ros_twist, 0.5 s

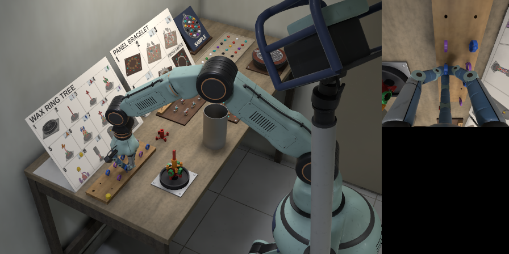R 570 69 42, 0 -5 -100, 81 -58 3, 2, tips 0 -9 146, 8 4 147, -9 5 147. Base. Camera -63 1022 1186, 29 -70 -65, -92 -39 1

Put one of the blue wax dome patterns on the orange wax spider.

twist: {linear: {x: -0.073, y: -0.049, z: 0.108}, angular: {x: 0.00, y: 0.00, z: -0.12}}
gripper: {position: 0.000}
thumb: {thumb_x: 0.000, thumb_y: 0.000, thumb_z: 0.000}
index: {index_x: 0.000, index_y: 0.000, index_z: 0.000}
middle: {middle_x: 0.000, middle_y: 0.000, middle_z: 0.000}
cmd_vel: {linear: {x: 0.000, y: 0.000}, angular: {z: 0.000}}
